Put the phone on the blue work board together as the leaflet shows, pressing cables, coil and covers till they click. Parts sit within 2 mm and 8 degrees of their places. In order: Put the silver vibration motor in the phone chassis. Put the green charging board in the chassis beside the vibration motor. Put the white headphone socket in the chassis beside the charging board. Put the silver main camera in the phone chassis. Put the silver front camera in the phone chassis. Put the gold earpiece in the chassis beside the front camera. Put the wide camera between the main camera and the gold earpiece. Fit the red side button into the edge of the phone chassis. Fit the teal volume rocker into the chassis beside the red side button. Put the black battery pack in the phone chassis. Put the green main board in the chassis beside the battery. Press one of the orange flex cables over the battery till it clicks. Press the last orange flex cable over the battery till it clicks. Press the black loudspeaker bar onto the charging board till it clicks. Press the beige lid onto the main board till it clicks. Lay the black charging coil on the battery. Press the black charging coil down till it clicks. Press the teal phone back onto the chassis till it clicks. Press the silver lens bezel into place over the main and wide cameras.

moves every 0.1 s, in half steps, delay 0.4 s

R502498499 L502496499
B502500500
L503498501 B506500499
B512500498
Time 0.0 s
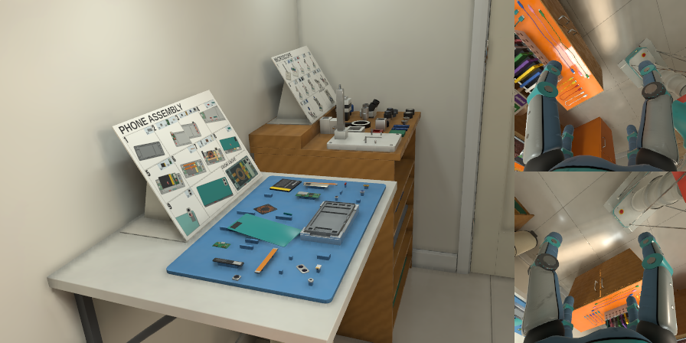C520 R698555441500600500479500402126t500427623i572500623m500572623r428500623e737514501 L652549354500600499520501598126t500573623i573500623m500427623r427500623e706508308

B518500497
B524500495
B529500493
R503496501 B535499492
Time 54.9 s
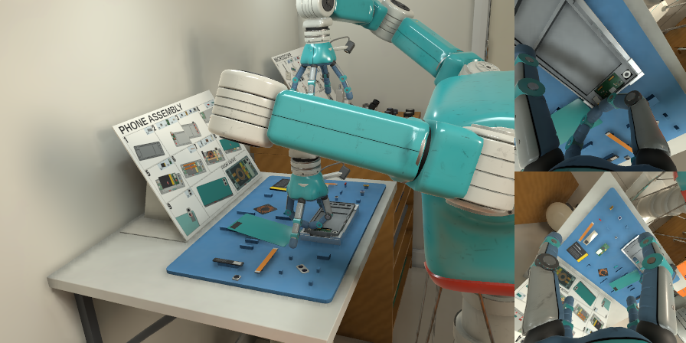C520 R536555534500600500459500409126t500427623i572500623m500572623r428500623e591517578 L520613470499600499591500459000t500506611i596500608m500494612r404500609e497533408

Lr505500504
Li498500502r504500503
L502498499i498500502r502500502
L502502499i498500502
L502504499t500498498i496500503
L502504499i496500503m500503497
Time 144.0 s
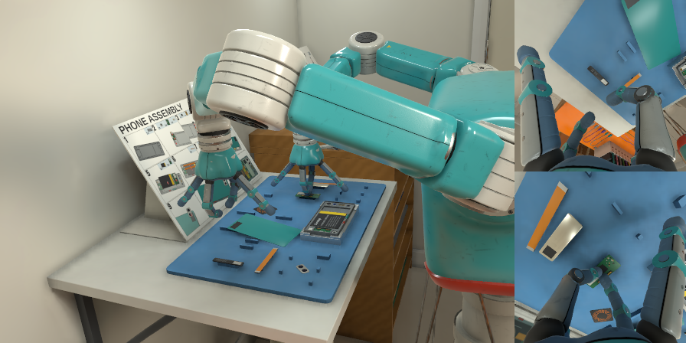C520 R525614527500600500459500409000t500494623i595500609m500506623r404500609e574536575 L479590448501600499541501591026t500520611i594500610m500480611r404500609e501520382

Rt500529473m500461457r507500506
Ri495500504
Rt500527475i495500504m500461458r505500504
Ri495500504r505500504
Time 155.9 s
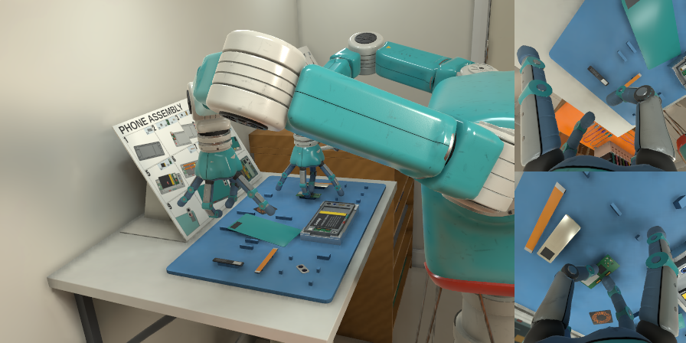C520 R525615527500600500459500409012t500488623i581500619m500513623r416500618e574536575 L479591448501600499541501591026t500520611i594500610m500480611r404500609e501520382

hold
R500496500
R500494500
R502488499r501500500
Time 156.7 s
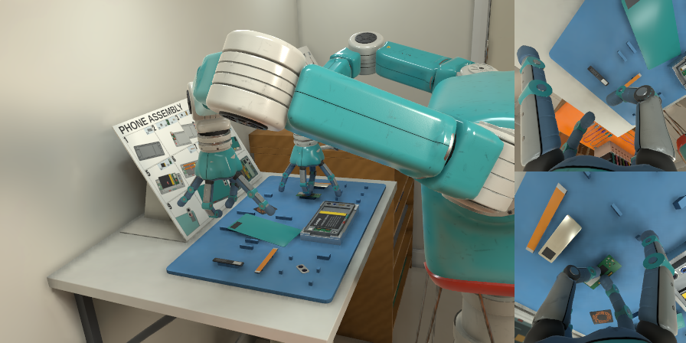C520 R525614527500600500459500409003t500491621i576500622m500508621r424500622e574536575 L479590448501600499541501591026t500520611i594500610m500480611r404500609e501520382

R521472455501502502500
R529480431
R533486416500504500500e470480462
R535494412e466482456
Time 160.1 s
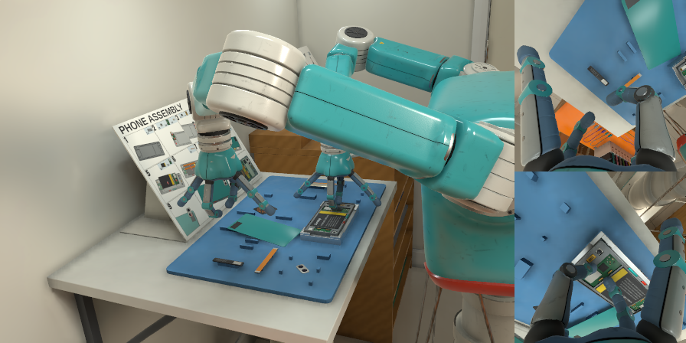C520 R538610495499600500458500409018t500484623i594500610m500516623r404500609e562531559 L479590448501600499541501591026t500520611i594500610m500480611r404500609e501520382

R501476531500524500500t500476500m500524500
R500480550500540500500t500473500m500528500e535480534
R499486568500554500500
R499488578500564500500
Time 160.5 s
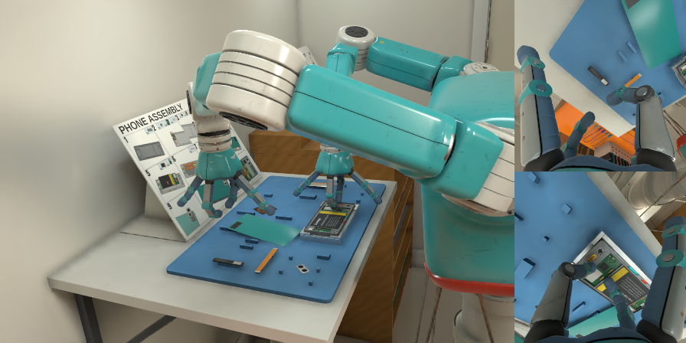C520 R537609496500600500456500410024t500481623i596500609m500518623r404500608e563531559 L479591448501600499541501591026t500520611i594500610m500480611r404500609e501520382

R499492582500566500500
R499494582500566500500
R498496580500566500500
R498498580500566500500
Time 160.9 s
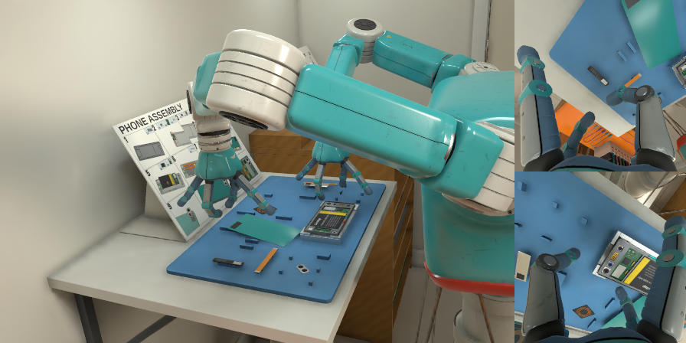C520 R537606508499600500430500429079t500453624i596500609m500545623r404500608e570527566 L479590448501600499541501591026t500520611i594500610m500480611r404500609e501520382

R496502582500566500500e546498530
R496504582500566500500
R498506573501560502500
R500510565502552499500
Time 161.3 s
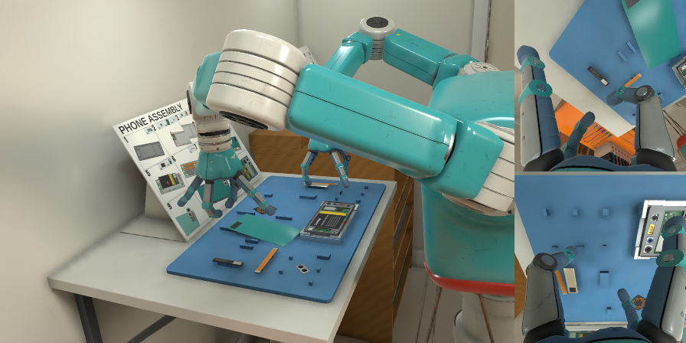C520 R536605526499600500404499471084t500451624i596500609m500548623r404500608e581527577 L479590448501600499541501591026t500520611i594500610m500480611r404500609e501520382

R499514549502538499500
R499520532500526500500
R502520513
R501518502
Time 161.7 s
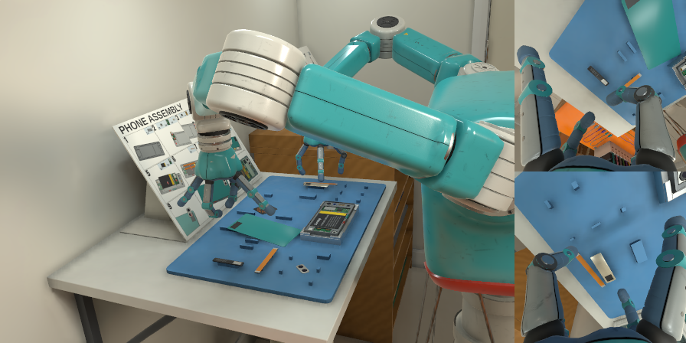C520 R535607543499600500402499518084t500451624i596500609m500548623r404500608e590528583 L479590448501600499541501591026t500520611i594500610m500480611r404500609e501520382

R501514497
R500510500
hold
R502500499
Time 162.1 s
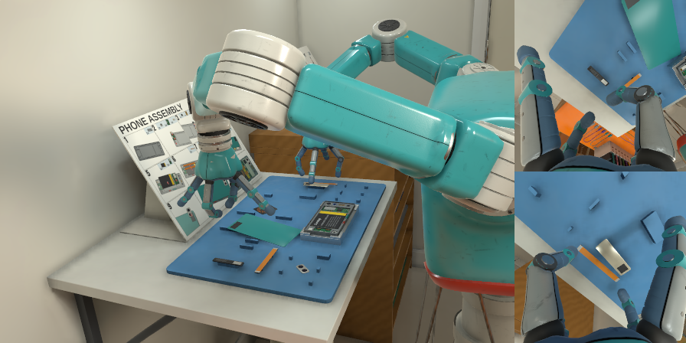C520 R535611549499600500406499534084t500451624i596500609m500548623r404500608e593530585 L479590448501600499541501591026t500520611i594500610m500480611r404500609e501520382

hold
hold
R502498499
hold
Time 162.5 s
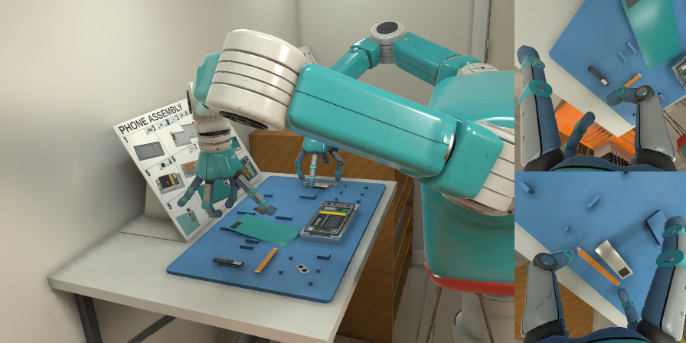C520 R535614549499600500406499533084t500451624i596500609m500548623r404500608e592531585 L479590448501600499541501591026t500520611i594500610m500480611r404500609e501520382

R502498499
R502502499
R502506499
R502506499
R502506499
R503504501
R503502501
hold
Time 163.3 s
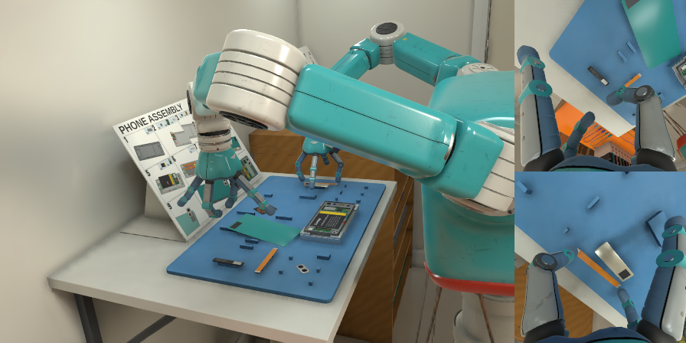C520 R535615549499600500406499533084t500451624i596500609m500548623r404500608e591532585 L479590448501600499541501591026t500520611i594500610m500480611r404500609e501520382

hold
Rt500504499m500496500
Rt500512500m500488500
hold
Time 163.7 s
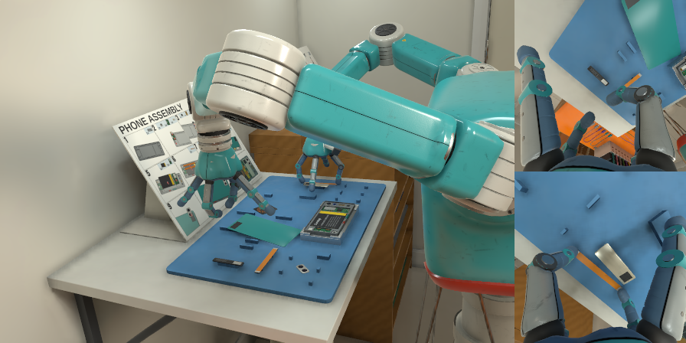C520 R535616549499600500406499533084t500451624i596500609m500549623r404500608e591533585 L479590448501600499541501591026t500520611i594500610m500480611r404500609e501520382

Rt500501500m500497500
Rt500505499i499500502m500491499r502500502
Rt500507498i496500503m500487498r505500504
Rt500507499i495500504
Ri495500504r505500504
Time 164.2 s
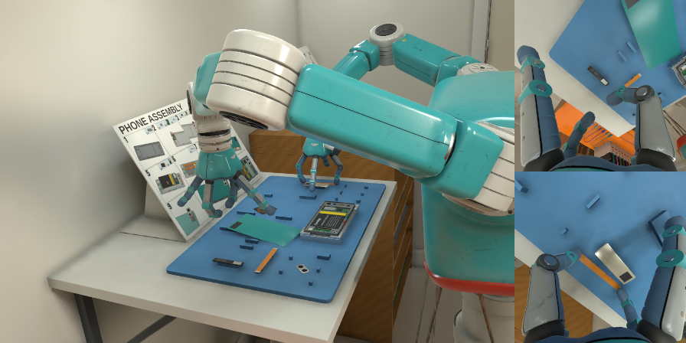C520 R535616549499600500406499533076t500456624i596500609m500546623r404500608e591533585 L479590448501600499541501591026t500520611i594500610m500480611r404500609e501520382

Ri495500504r505500504
Ri495500504r505500504
Ri494500504r506500504
Ri494500504r506500504
R502498499i494500504r506500504
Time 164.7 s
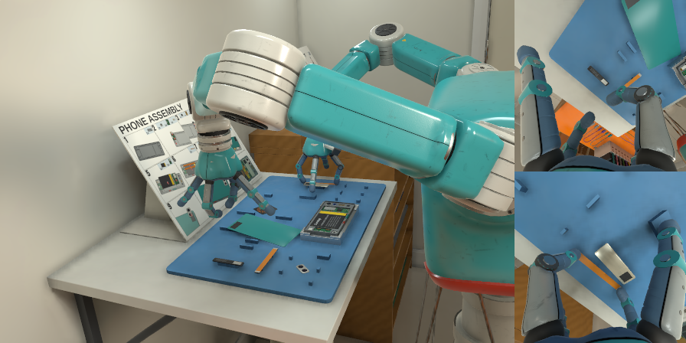C520 R535616549499600500406499533076t500456623i591500612m500546623r409500613e591533585 L479590448501600499541501591026t500520611i594500610m500480611r404500609e501520382

R502494499i494500503r506500503
R502488499i494500503r504500502
R500480500i494500503e502486496
R500468500i495500503r503500502
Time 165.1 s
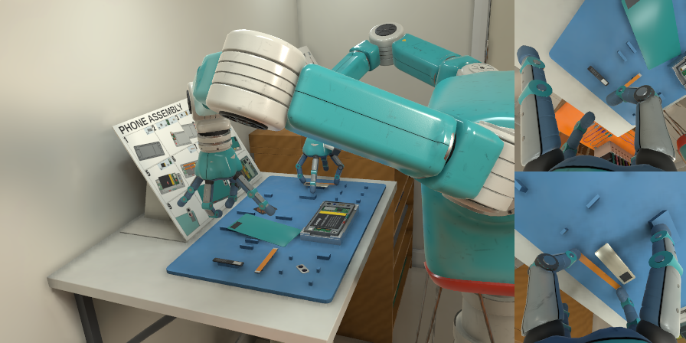C520 R535616549499600500406499533076t500456623i585500617m500546623r415500617e591533585 L479590448501600499541501591026t500520611i594500610m500480611r404500609e501520382

R501456497
R503458486500492500500
R502464470502482499500i499500500r501500500
R501472447500466500500
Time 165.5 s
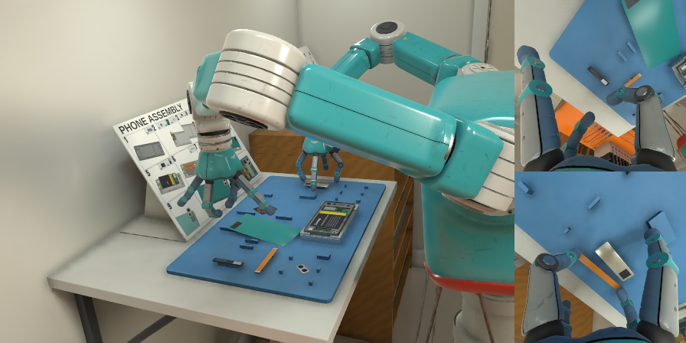C520 R535614549499600500406499533076t500456623i578500620m500545623r420500620e591531585 L479590448501600499541501591026t500520611i594500610m500480611r404500609e501520382

R499478426500454500500
R499484415500446500500m500488499r501500500e455486468
R498488410500442500500
R499492412500442500500
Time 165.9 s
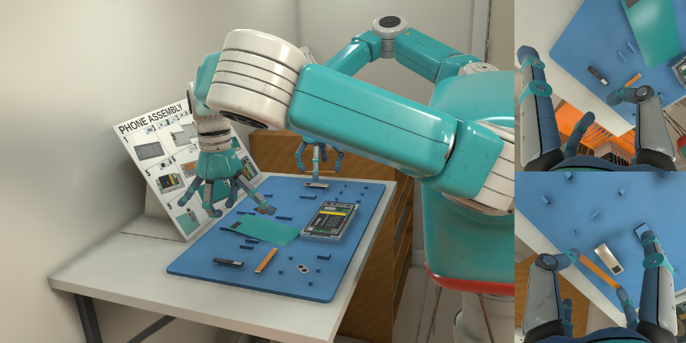C520 R535606545500600500403500525076t500455623i575500622m500545623r423500622e592528584 L479590448501600499541501591026t500520611i594500610m500480611r404500609e501520382

R501494411500444500500
R500496409500444500500
R498498410498442501500
R498500410498442501500e447500442
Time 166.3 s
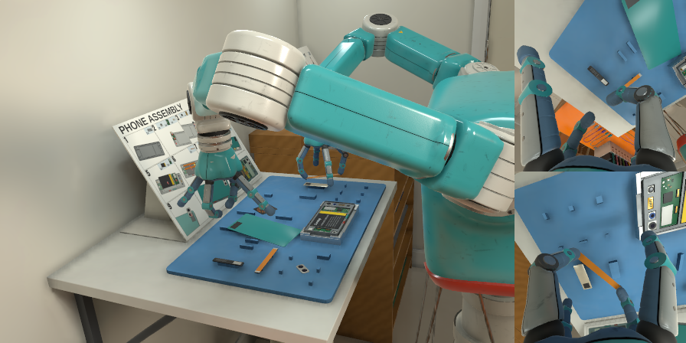C520 R535603526500600500401500484077t500455623i575500622m500545623r424500621e583525577 L479591448501600499541501591026t500520611i594500610m500480611r404500609e501520382

R498502410500444500500e447502439
R499504412500444500500e449510438
R499506419498448501500e456514441
R501510432498456501500
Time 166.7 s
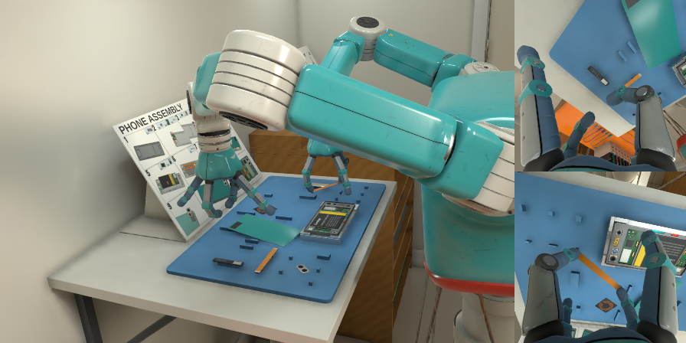C520 R534603507499600500417499444077t500455623i575500622m500545623r424500621e571526567 L479590448501600499541501591026t500520611i594500610m500480611r404500609e501520382

R500512445500466500500
R500512464500478500500
R501514480498488501500
R502512492
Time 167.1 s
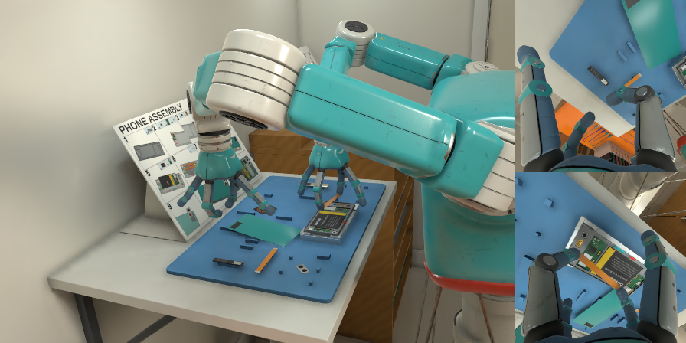C520 R534604489500600500446499416077t500455623i575500622m500545623r424500621e561527554 L479591448501600499541501591026t500520611i594500610m500480611r404500609e501520382

R502508499
R501504502
R503502501
R502500499
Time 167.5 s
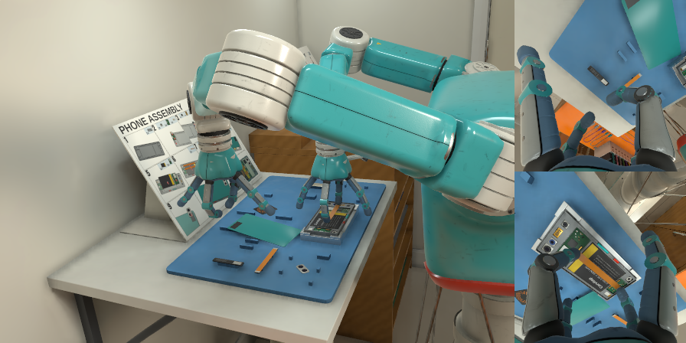C520 R534608482500600499459499409077t500455623i575500622m500545623r424500621e556531547 L479590448501600499541501591026t500520611i594500610m500480611r404500609e501520382

hold
hold
hold
R502500499t500507499i501500500m500489499
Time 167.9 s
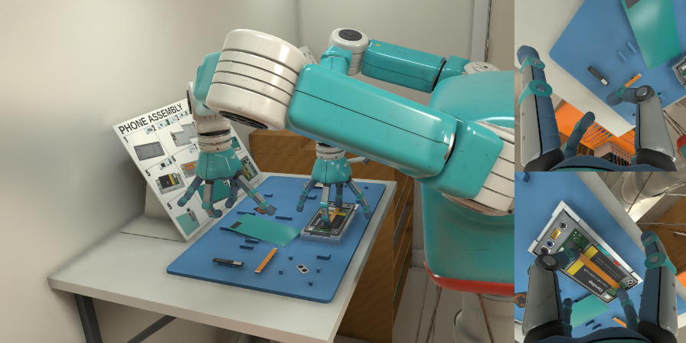C520 R534609482500600499458499409077t500455623i575500622m500545623r424500621e556532547 L479590448501600499541501591026t500520611i594500610m500480611r404500609e501520382

R502504496503500501500t500506499i502500499m500491499r498500499
R502504499i504500498r497500499
R502502499t500505499i505500498m500492499r495500498
Ri505500498r495500498
R502502499i504500498m500493499r496500498
R502504499i503500498r497500498
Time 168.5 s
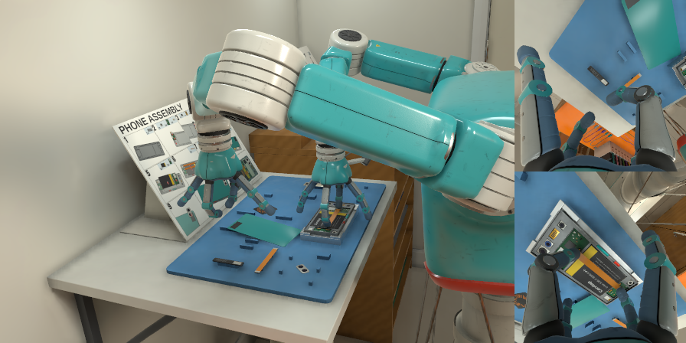C520 R534610481500600500458500409077t500455623i577500621m500545623r423500621e555532546 L479590448501600499541501591026t500520611i594500610m500480611r404500609e501520382

R502506499i503500498r497500498
R501510502t500504500m500494500
R501514502i502500499
R501516502i502500499
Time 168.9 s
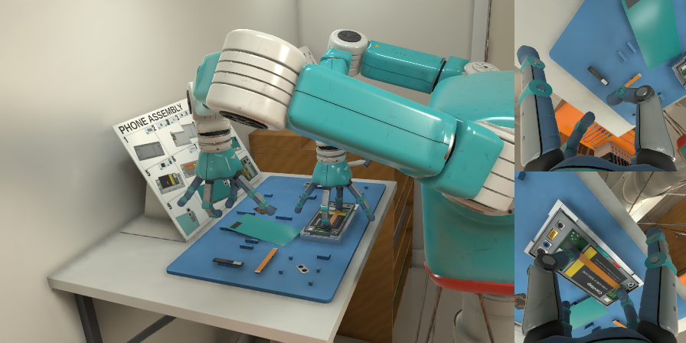C520 R534611481499600500458500409077t500455623i582500619m500545623r418500619e555532546 L479590448501600499541501591026t500520611i594500610m500480611r404500609e501520382

R501518502r499500499
R501520502
hold
hold
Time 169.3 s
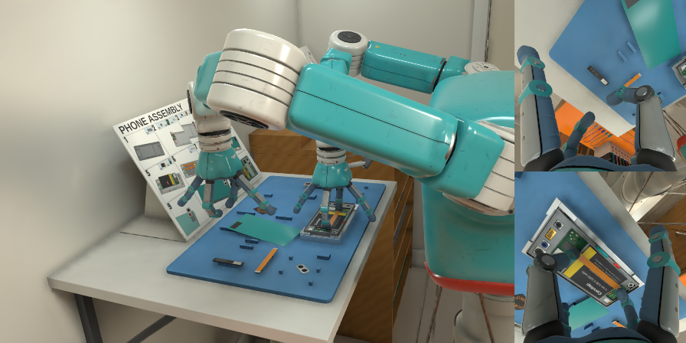C520 R534611481499600500458499409077t500455623i584500617m500545622r416500617e555533546 L479590448501600499541501591026t500520611i594500610m500480611r404500609e501520382

R502514503i500500499r499500499
R502508503t500503500i503500498m500497501r497500498
R502502503t500500501i507500494m500501501r493500495
R502498503t500497500i509500493m500503501r490500493
R501494502i508500494m500503501
R500492500t500496500i505500496m500503501r495500496
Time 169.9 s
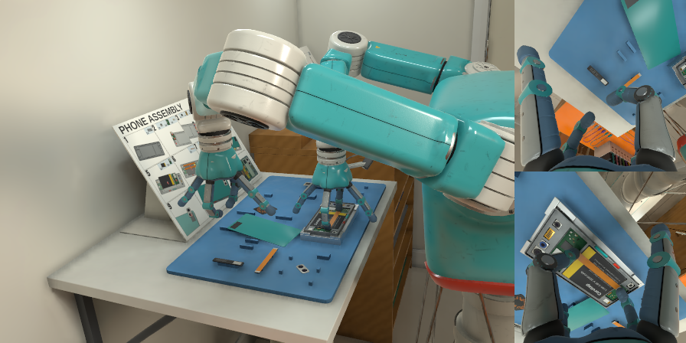C520 R534612481499600500458499409077t500454623i585500617m500545622r415500616e555533546 L479591448501600499541501591026t500520611i594500610m500480611r404500609e501520382

R502490499i503500498
R502488499m500501500
R502486499r498500498
R502486499
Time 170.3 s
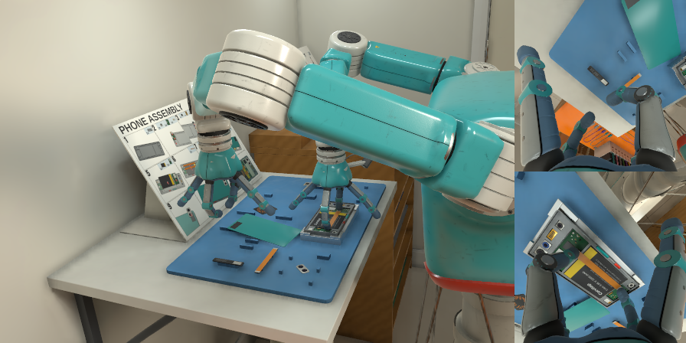C520 R534611482499600500458500409081t500453623i595500610m500547623r405500609e555533546 L479591448501600499541501591026t500520611i594500610m500480611r404500609e501520382

R503490501t500501500
hold
hold
hold
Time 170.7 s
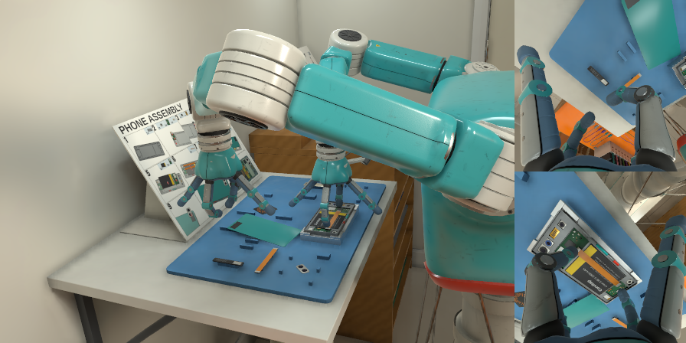C520 R534609481499600500458500409084t500451623i597500608m500548623r406500610e556532546 L479590448501600499541501591026t500520611i594500610m500480611r404500609e501520382

Lt500502502m500498502
Lt500513509m500487509
Lt500530514m500468514
Lt500544511m500456511
Lt500537504m500459504
Lt500527498m500473498
